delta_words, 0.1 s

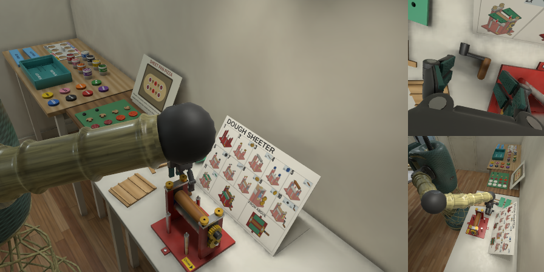R -56 848 900, 0 100 0, 50 0 -86, 91. Base. Camera 913, 2 58 82, 100 -3 0

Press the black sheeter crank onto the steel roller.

R right 5 down 21 near 16 tipleft 1 close 40 B500500500
